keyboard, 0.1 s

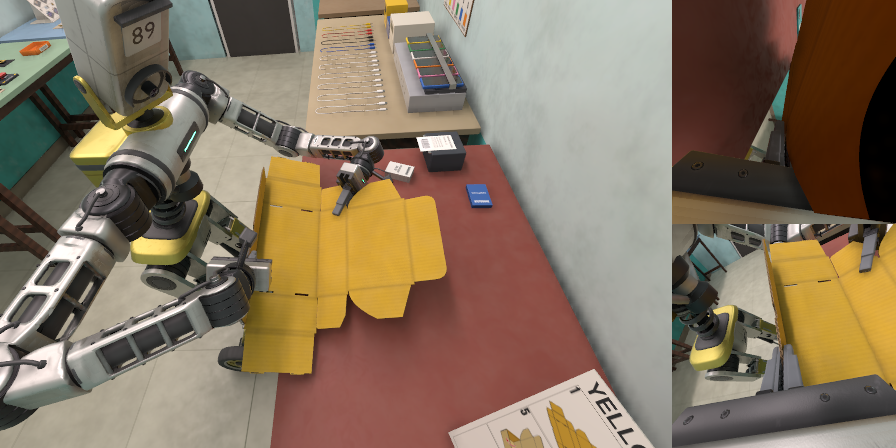R -224 559 385, -12 59 80, 98 18 1, 3. L -35 623 559, -47 30 -83, -31 -94 -17, 3. Base. Camera 731, -5 77 64, 100 7 0

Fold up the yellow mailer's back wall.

R> d5 f6 w5 k1 x2 L> d3 w4 k1 e1 l5 x3
